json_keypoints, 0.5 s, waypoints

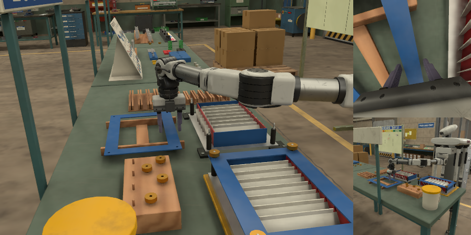R 792 -373 30, 0 0 -100, -100 0 0, 56. Base. Camera 897 719 488, -11 -93 -36, -99 13 -3
{"arm": {"points": [791.7, -373.1, 149.8, 830.1, -373.2, 29.9, 753.6, -372.8, 29.7]}, "base": [0.0, 0.0, 0.000]}

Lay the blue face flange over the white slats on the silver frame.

{"arm": {"points": [791.7, -373.1, 150.7, 801.9, -373.1, 30.7, 781.9, -373.0, 30.6]}, "base": [0.0, -0.1, 0.000]}
